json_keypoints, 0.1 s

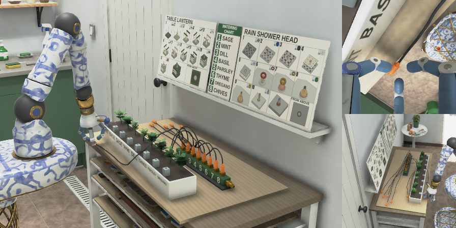R 372 181 881, 18 8 -98, -98 -10 -19, 30, tips 0 -23 133, 20 12 132, -20 12 132. Base. Camera -330 -1586 1623, 51 80 -31, 85 -53 0
{"arm": {"points": [350.8, 171.4, 998.8, 396.9, 183.9, 885.9, 347.7, 179.0, 876.5], "thumb": [0.0, -22.9, 132.7], "index": [20.3, 11.9, 132.2], "middle": [-20.0, 11.7, 132.5]}, "base": [0.0, 0.0, 0.000]}

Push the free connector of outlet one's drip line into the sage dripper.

{"arm": {"points": [349.0, 171.3, 997.9, 396.9, 184.0, 885.7, 347.8, 179.0, 875.5], "thumb": [0.0, -22.8, 133.0], "index": [20.9, 11.5, 132.2], "middle": [-20.6, 12.4, 132.6]}, "base": [0.1, 0.0, 0.000]}
